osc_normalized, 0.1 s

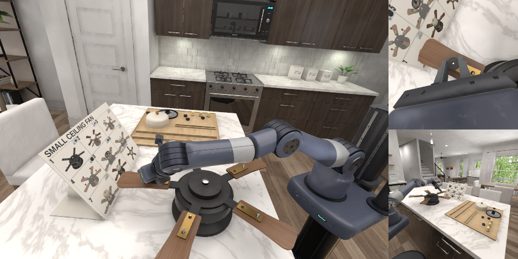R 775 -193 141, 16 -62 -77, -97 -25 1, 26. Base. Camera 871 326 614, -38 -79 -47, -91 40 7

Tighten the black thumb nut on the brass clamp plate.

[0.000, 0.000, 0.000, 0.000, 0.000, 0.000, 0.71, 0.000, 0.000, 0.000]
